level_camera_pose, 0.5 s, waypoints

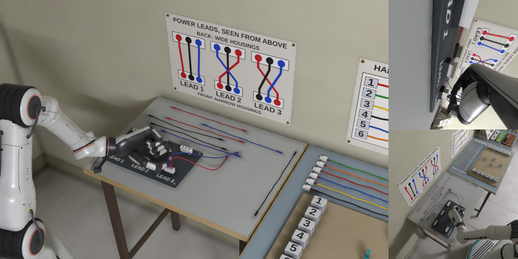R -151 1195 1258, 83 36 -44, 48 -5 87, 0, tips 23 55 155, 26 74 158, 9 64 89, -14 61 80, -31 59 73. Base. Camera 2030, -4 64 77, 100 6 0
R462799565583536456548495587000t500500500i500500500m500500500r500500500l500500500 B500500500

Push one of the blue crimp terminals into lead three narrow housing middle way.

R462800564583536456548495587001t505524485i505478485l501500500
